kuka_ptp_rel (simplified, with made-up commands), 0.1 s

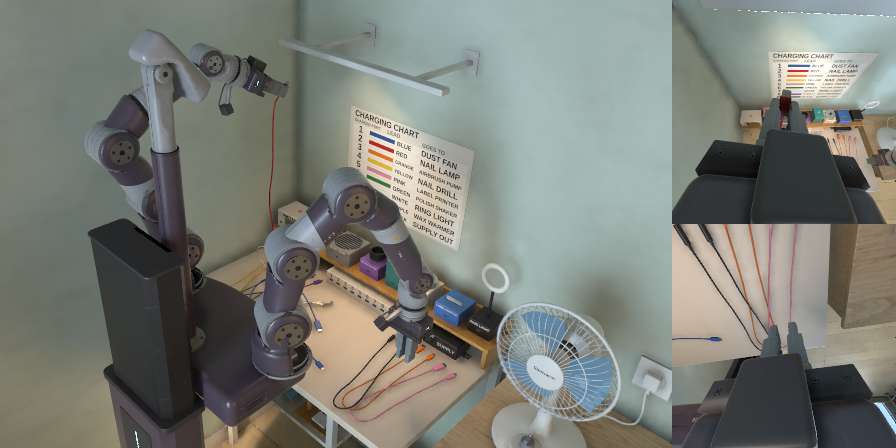R joints 29 7 25 119 1 30 -30, 318 -332 140, 0 1 -100, -1 -100 -1, 14. L joints -5 -17 -23 106 0 51 -8, 370 161 639, 88 -8 -46, -15 -98 -11, 15. Torso joints 664. Base. Camera -642 -956 1154, 64 57 -51, 69 -73 4

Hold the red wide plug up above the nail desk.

L: PTP_REL {A1 -1.80, A2 0.48, A3 -0.31, A4 -1.60, A5 -0.05, A6 0.06, A7 0.29}
L: GRIP(0.0)
